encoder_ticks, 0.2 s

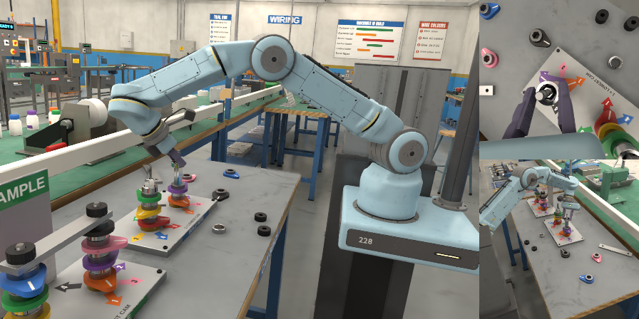R joints 63 55 -6 63 -55 121 -67, 238 -519 141, -49 42 -76, 65 76 0, 32. Torso joints 495. Camera 1038 -144 404, -93 -26 -27, -28 96 6
2764,2676,1985,2766,1427,3429,1291,32,495

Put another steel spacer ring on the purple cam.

2766,2690,1990,2775,1445,3397,1317,22,495
